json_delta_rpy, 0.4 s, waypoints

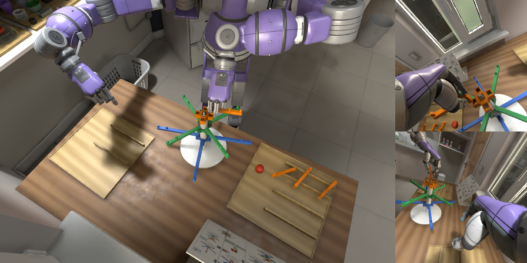R 479 -384 316, -11 24 -97, 68 73 10, 29, tips 15 16 125, 15 77 125, 6 43 74, -10 40 66. L 473 -29 310, 2 0 -100, -100 5 -2, 7, tips 15 -35 124, 24 -57 125, 5 -57 125, -10 -43 55. Base. Camera 930 -16 918, -51 -8 -86, -14 99 -1

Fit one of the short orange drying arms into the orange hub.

{"right": {"position": {"x": -0.2, "y": 0.1, "z": 0.2}, "thumb": {"thumb_x": 0.1, "thumb_y": -0.2, "thumb_z": 0.0}, "index": {"index_x": -0.3, "index_y": 0.7, "index_z": 0.1}, "middle": {"middle_x": 0.0, "middle_y": 0.8, "middle_z": 0.1}, "ring": {"ring_x": 0.0, "ring_y": 0.0, "ring_z": 0.4}}, "left": {"position": {"x": -0.3, "y": -3.6, "z": -3.5}, "rotation": {"roll": -0.2, "pitch": -0.2, "yaw": 0.0}, "grip": 0.00, "thumb": {"thumb_x": 3.6, "thumb_y": -24.9, "thumb_z": -10.8}, "index": {"index_x": -2.8, "index_y": 13.1, "index_z": -5.2}, "middle": {"middle_x": -0.3, "middle_y": 12.6, "middle_z": -6.1}, "ring": {"ring_x": 0.0, "ring_y": 0.0, "ring_z": -0.1}}}
